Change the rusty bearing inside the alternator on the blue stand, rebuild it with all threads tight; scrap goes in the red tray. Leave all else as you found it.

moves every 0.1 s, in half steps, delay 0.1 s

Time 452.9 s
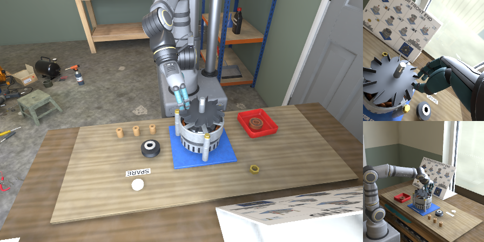C542 R498586370521598494512491401019t512524605i520555605m505555605e496534475

R486438495499500506500t500482500i500517500m500517500
R470458489501500512500t500482500i500518500m500518500
R451494484501502519500m500512500
R430534479500502527500
R417564474500502534500
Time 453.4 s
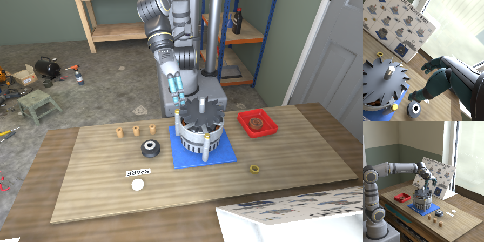C542 R493578369514599494513492401065t512501605i520579606m505579606e497534474

R415586475500500534500
R424604476501500532500
R437614481500500524500
R453620487500500520500
R466610490501500514500
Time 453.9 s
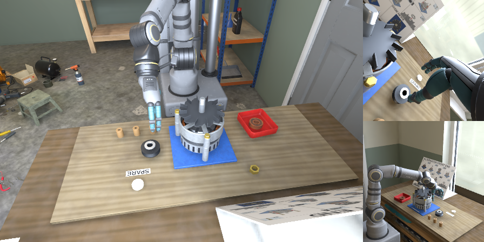C542 R477597364493600494514495401068t512499605i520580605m505579606e497534466

R475590493500502510500
R484562495500502507500
R490534497
hold
hold
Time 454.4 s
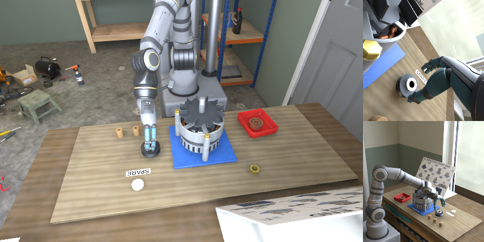C542 R473612363487599494513496401068t512499605i520580605m505579606e496535459

R500500500
hold
R500502500
R500518500
R502534499
R502546499
R500550500
